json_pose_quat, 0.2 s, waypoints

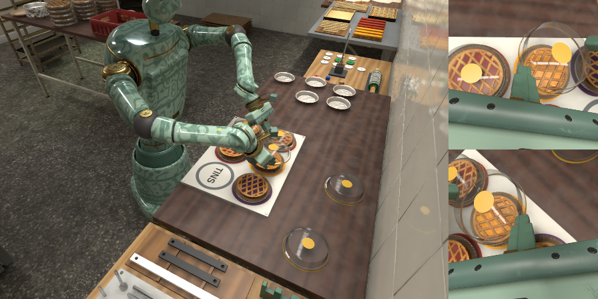R 717 -222 96, 38 53 -75, 82 -57 1, 0. L 668 -89 98, 63 -17 -76, -26 -97 0, 0. Base. Camera 889 -949 790, -33 67 -66, 90 44 0
{"right": {"position": [0.717, -0.222, 0.096], "rotation": [0.156, -0.830, -0.435, -0.313], "gripper": 0.000}, "left": {"position": [0.668, -0.089, 0.098], "rotation": [0.045, 0.931, -0.121, 0.342], "gripper": 0.000}, "base": [0.000, 0.000, 0.000]}

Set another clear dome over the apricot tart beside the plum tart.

{"right": {"position": [0.720, -0.221, 0.093], "rotation": [0.158, -0.830, -0.435, -0.312]}, "left": {"position": [0.672, -0.090, 0.095], "rotation": [0.045, 0.931, -0.121, 0.340]}, "base": [-0.020, 0.001, 0.003]}
